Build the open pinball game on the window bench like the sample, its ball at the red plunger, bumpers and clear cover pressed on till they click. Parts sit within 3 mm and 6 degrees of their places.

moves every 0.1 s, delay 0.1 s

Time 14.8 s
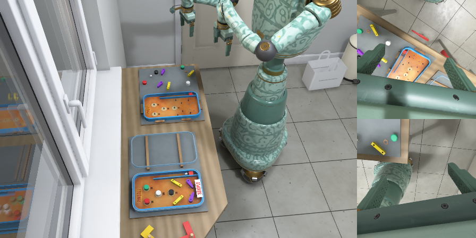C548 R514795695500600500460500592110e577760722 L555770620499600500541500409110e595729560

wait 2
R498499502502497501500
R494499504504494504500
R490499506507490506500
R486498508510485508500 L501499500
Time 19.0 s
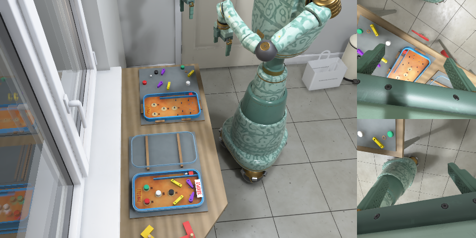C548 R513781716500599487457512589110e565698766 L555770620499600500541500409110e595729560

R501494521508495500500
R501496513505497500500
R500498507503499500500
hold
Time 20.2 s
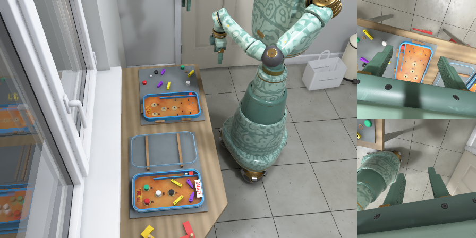C548 R513778726500600500449500586042e567696767 L548770600500600501505501400084e600730553

L483501449499534501500e511505491
L483500450500534501500e508504494
L483501450500535500500
L483501450499535500500
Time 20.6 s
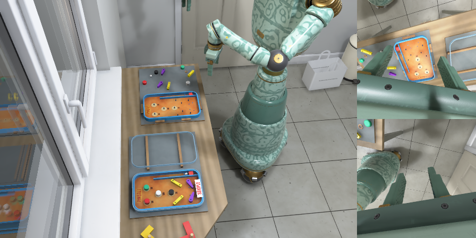C548 R513778726500600500449500586042e567696767 L541770578500600501456501410084e605733549

L482500450499534501500
L482500449500534501500
L482501447500533501500
L482500449500530501500
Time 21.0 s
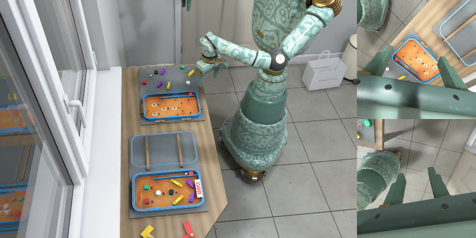C548 R513778727500600500449500586042e567696767 L533771556500600501417501443084e604731548

L485500458499523501500
L488499468499516501500
L493499482499509501500
hold
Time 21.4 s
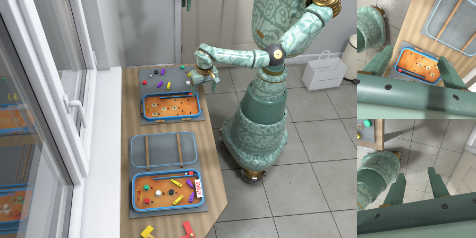C548 R513778726500600500449500586042e567696767 L527771540500600501404501471084e600725548

hold
hold
L500500500
hold
B501501499
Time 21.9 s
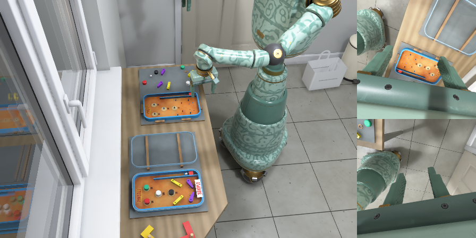C548 R513778726500600500449500586042e567696767 L527771539500600500404500472084e599724548

B503505498
B507510496
R500499498 B511516493
B515521491
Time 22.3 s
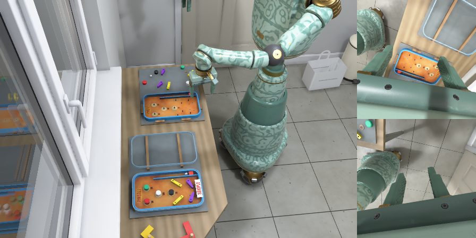C548 R513778725500600499450500587042e567696765 L526770537500600500404500473084e598724546

B519526489
B522530487
B524533485
B526536484
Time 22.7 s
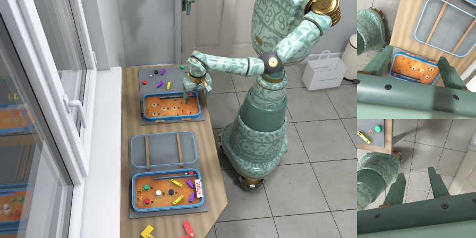C548 R513778715500600500453500588042e568696755 L519771527500600500403500476084e592724534

B528538483
B529540483
B529541483
B529541482
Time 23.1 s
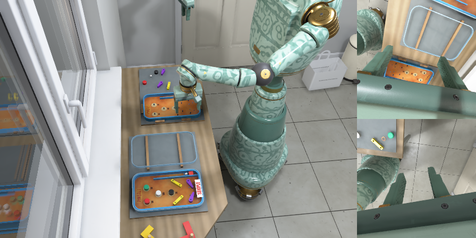C548 R512778701500600500458500591042e569696738 L508771513500600500402500481084e582724517

B529540482
B528538483
B526536484
B524533486
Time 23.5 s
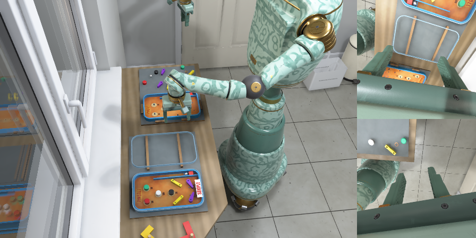C548 R510778687500600500462500593042e569696721 L497771499500600500401500487084e571724500

B521530487
B518526489
B515521491
B512516493
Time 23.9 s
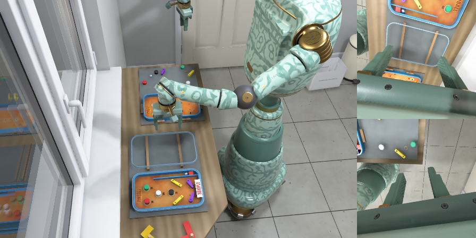C548 R509778676500600500466500594042e569696708 L488771490500600500400500490084e562724487

B508511495
B504505498
hold
hold
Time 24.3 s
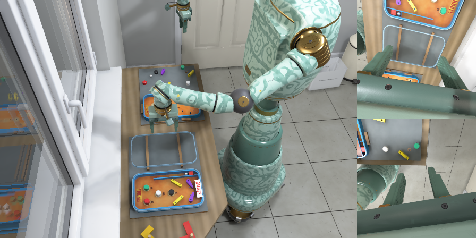C548 R508778673500600500467500594042e569696703 L485771487500600500400500491084e558724482

L501499501
hold
hold
hold
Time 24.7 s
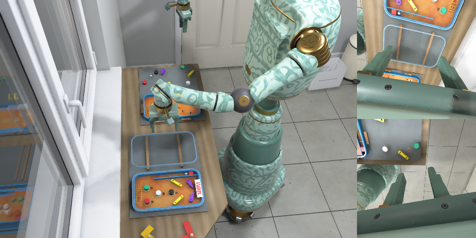C548 R508778673500600500467500594042e569696703 L486771487500600500400500491084e558724482

hold
hold
R500501500 L500501500
R500505500e500506500 L500506500e500506500
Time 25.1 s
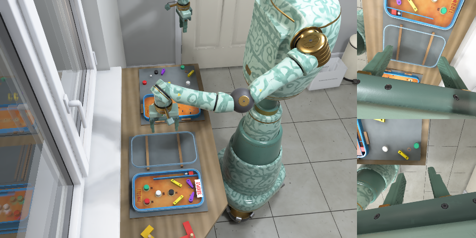C548 R508778674500600500467500594042e569696703 L486771487500600500400500491084e558724482

R501511500e500512500 L501511500e500513500
R501515500e500517500 L501516500e500519499
R500519500e499519500 L500519500e499521499
R500524499e498521500 L500524499e499523499
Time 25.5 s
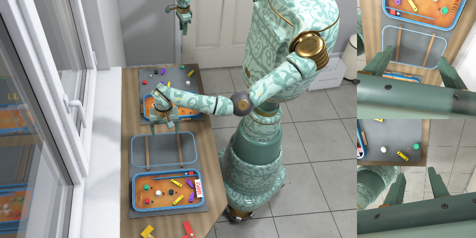C548 R508784674500600500467500594042e569701703 L486777487500600500400500491084e558729482

R500525499e498521500 L500524499e499523499
R501522500e499520500 L500522500e499523498
R501519500e499519500 L500520500e499523498
R500519500e499519500 L500519500e499523498
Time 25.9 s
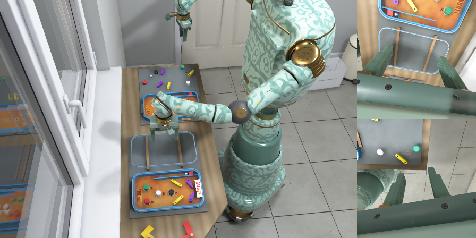C548 R508794673500600500467500594042e568710703 L485787487500600500400500491084e558739481

R500521500e499519500 L501520500e499523497
R500520500e499519500 L501520499e499522497
R500518500e499517500 L500519499e499521497
R501518500e499517500 L500518500e498521497
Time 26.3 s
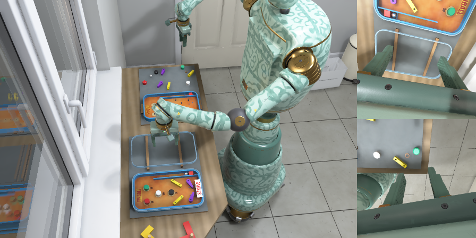C548 R508803673500600500467500594042e567718703 L485796487500600500400500491084e558749480

R500518500e499517500 L501519501e498522496
R501519500500500499500e498517500 L501518500e499522496
R500518500e498516500 L500518500e498521497
R501518500e499516500 L500518500e498521496
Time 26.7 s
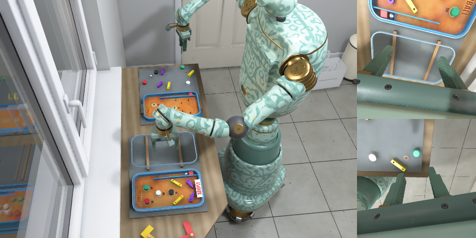C548 R508811673501600500467501594042e567725703 L486804487500600500400500491084e558758479

R501519500e499517500 L501520500e498522495
R500520500e498517500 L501521500e498522495
R500519500e498516500 L500519500e498521496
R501519500e498515500 L500518500e498520496
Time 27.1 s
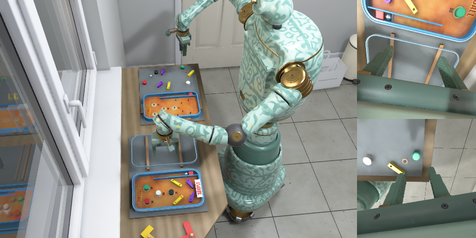C548 R508820673501600500467501594042e566732703 L486813487500600500400500491084e557768477

R501517500e498514500 L500516500e498519495
R500517500e498514500 L501518500e498520494
R500518500e498514500 L501518500e498520493
R500519500e497513500 L501519500e498520493
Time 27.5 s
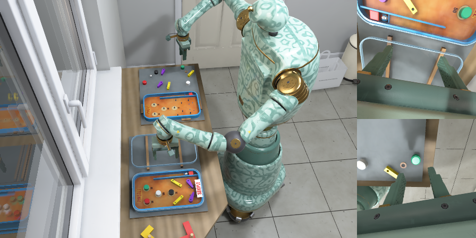C548 R508827673501600500467501594042e565739703 L486821487500600500400500491084e557776474

R501518500e497512500 L500517499e497519493
R501517500e498511500 L500516500e497518491
R500513500500500501500e499509500 L500512500e496516489
R500508500e499504500 L501508500e498509491
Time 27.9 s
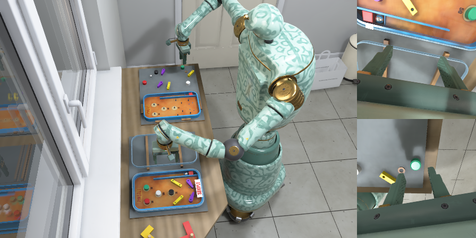C548 R508835673501600500467500594042e564744703 L485828487500600500400500491084e556785471

Le499501494
hold
L501500500
hold
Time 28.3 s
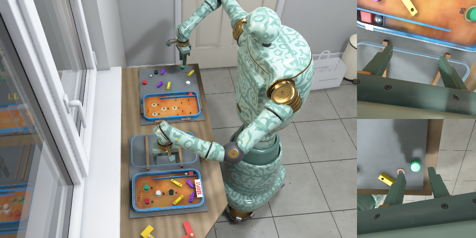C548 R508836674500600500467500594042e564745703 L486829487499600500400499491084e555786468

hold
R500511499
R500521498500499500500
R500524498
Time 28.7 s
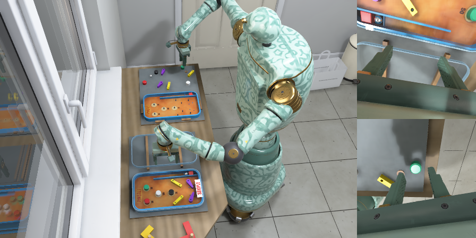C548 R508839673500600500467500594042e563746703 L486829487500600500400500491084e555786468

R500520499
R500511499
hold
hold
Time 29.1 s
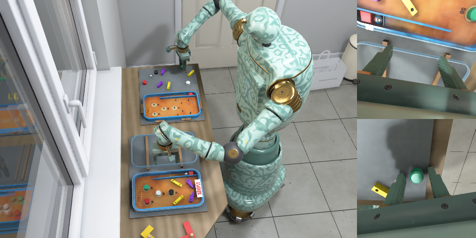C548 R507846673500600500466500594042e561752702 L486829487500600500400500491084e555786468

R501500500500500500460
R501500500500500500460
R501500500500500500476
hold
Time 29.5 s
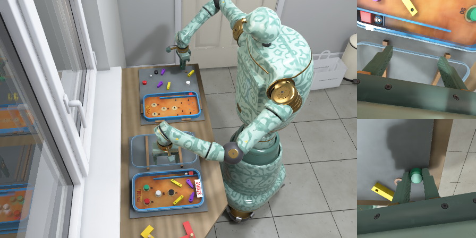C548 R508846673500600500466500594022e561752702 L486829487500600500400500491084e555786468

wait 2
R500484500
R498470496
R490470481
R482480464
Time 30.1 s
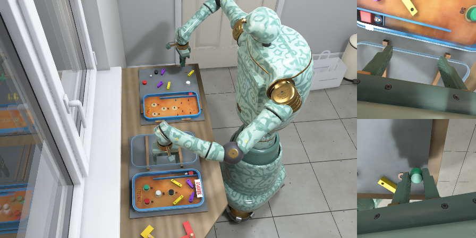C548 R507838671500600500466500594022e562749703 L486829487500600500400500491084e555786468

R476490455
R474497452
R474500450
R475500450
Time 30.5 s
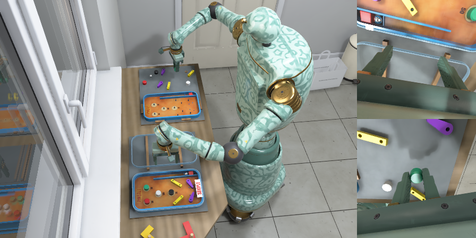C548 R497835652500600499466501594022e554765698 L486829487500600500400500491084e555786468

R475500451
R475500451
R475500451
R475500451
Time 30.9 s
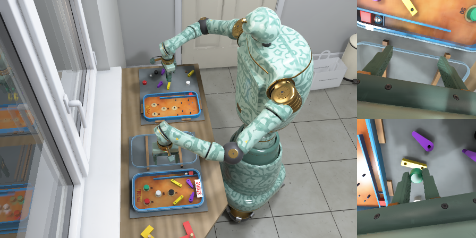C548 R486835631501600500466501594022e539780684 L486829487500600500400500491084e555786468

R475500451500499501500
R475500451
R475503452
R477506456
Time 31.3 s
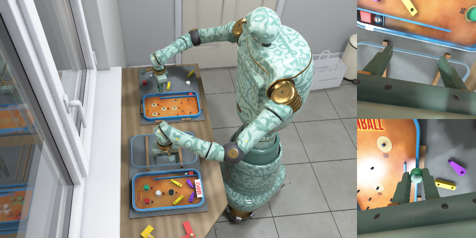C548 R475835610501600500466500594022e525785665 L486829487500600500400500491084e555786468

R481509464
R486510473500500501500
R493507486
hold
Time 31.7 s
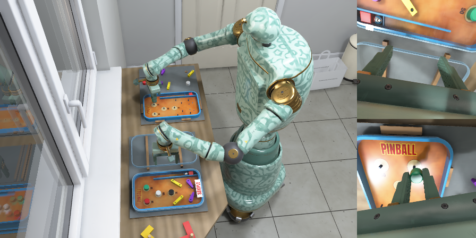C548 R467839595501600500466500594022e518787647 L486829487500600500400500491084e555786468

hold
R501500501
hold
R501504500
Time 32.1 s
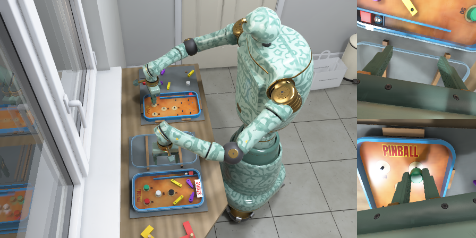C548 R467839595500600500466500594022e518788646 L486829487500600500400500491084e555786468

R502508500
R502510500
R501509500
R500508500
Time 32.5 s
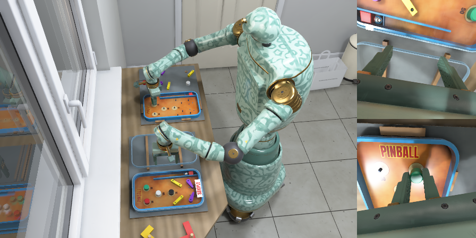C548 R467843595500600500466500594022e519789646 L486829487500600500400500491084e555786468

R500508500
R501509500
R501509500
R501512500
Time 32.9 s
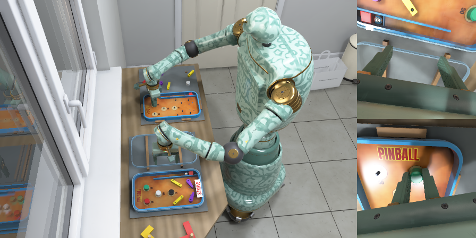C548 R467845595500600500466500594022e519790645 L486829487500600500400500491084e555786468

R501514500
R501514500
hold
hold
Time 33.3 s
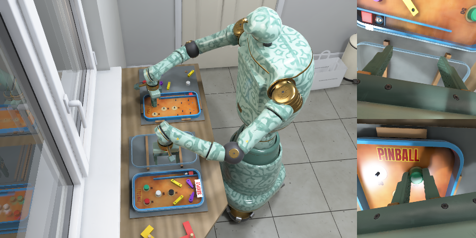C548 R467846595499600500466500594023e520791645 L486829487500600500400500491084e555786468

hold
R501507500
R501502500500501499510
R501501500500501499509
R501500500500500500500
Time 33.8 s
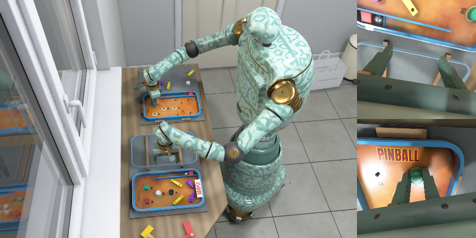C548 R467846595500600500466500594032e519791645 L486829487500600500400500491084e555787468

hold
R500496501
R500485501
R499474504500500500511
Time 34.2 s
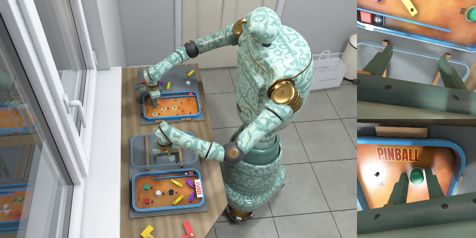C548 R467846595500600500466500594031e519791645 L486829487500600500400500491084e555786468

R495474517
R489480533
R486491543
R484497547
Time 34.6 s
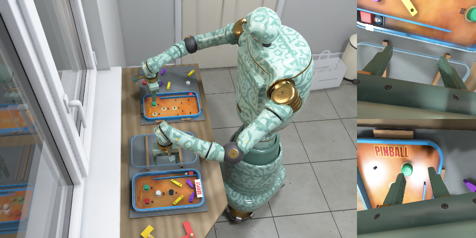C548 R465836602500600500466500594042e518786651 L486829487500600500400500491084e555786468

R484500548
R484501548
R484503546
R485504544
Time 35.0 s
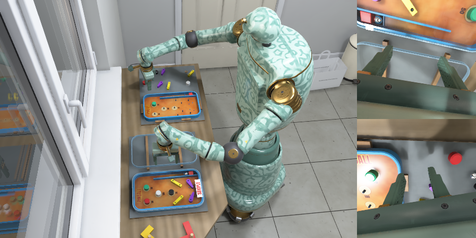C548 R458836622500600500466500594042e520783659 L486829487500600500400500491084e555786468

R488505536
R491506527
R495504514
hold
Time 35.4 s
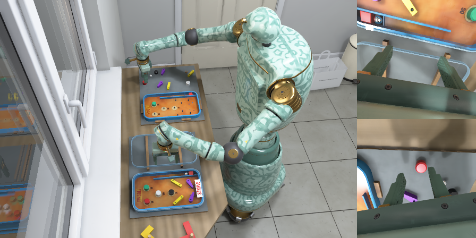C548 R453839638501600500466501594042e521782661 L486829487500600500400500491084e555786468

R500499500
hold
R501501500
R501508500
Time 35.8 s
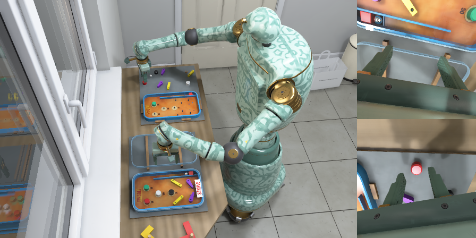C548 R452839639500600500466500594042e521782661 L486829487500600500400500491084e555786468

R500515500
R500517499
R500515499
R501509500
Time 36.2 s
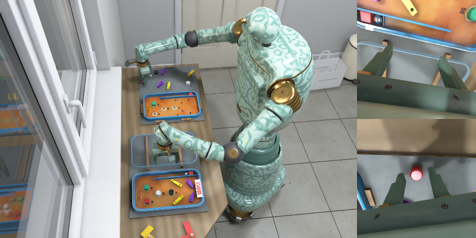C548 R452845639501600500466500594042e521784659 L485829487500600500400500491084e555786468

hold
hold
R500499500500500501460
R500500500500500500460
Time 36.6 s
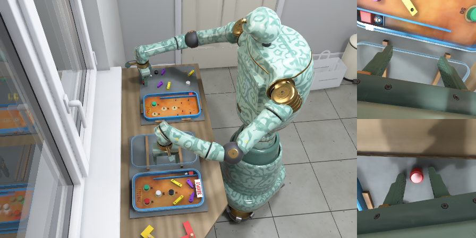C548 R452847639500600500466500594042e521785659 L486829487500600500400500491084e555786468

R500500500500500500469
hold
hold
hold
R501484499
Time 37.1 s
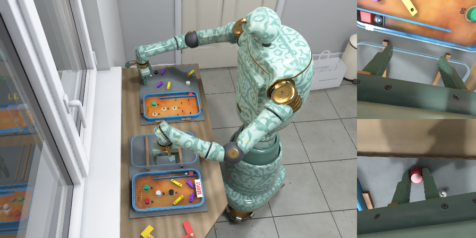C548 R452847639500600500466500594023e521785659 L486829487500600500400500491084e555786468

R502470495
R507470479
R512479462
R514490451
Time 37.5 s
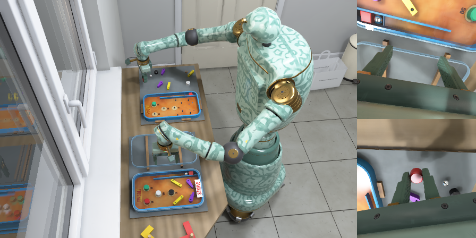C548 R454837633499600500466500594023e521782661 L486829487500600500400500491084e555786468

R515497447
R515500446
R515500446
R515500446e494507471
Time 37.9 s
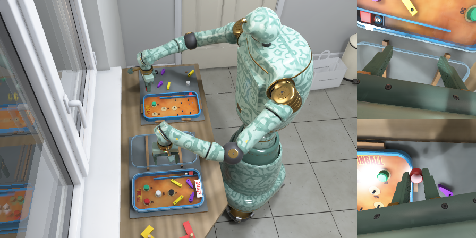C548 R460835611500600501466499594023e519784654 L486829487500600500400500491084e555786468

R515501447
R515503448
R514506452
R511508460
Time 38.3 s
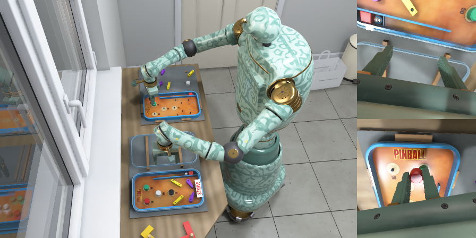C548 R466836588500600500466499594023e516786641 L486829487500600500400500491084e555786468

R508509470499500500500
R505506484
R502502495
hold
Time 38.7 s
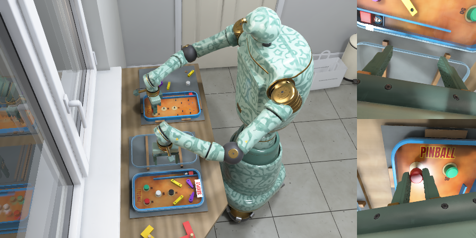C548 R469840577500600500466500594023e516788632 L486829487500600500400500491084e555786468

hold
R501503501
R501507501
R501509500
R501509500
